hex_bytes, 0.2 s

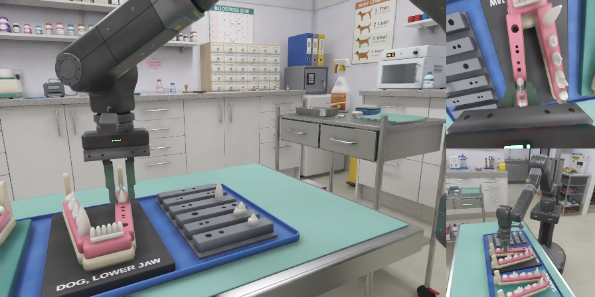R -196 196 533, 0 100 0, -94 0 -33, 22. Base. Camera 269, 0 21 98, 100 2 0

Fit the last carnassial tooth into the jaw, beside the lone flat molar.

800800800800800800BF3800800800
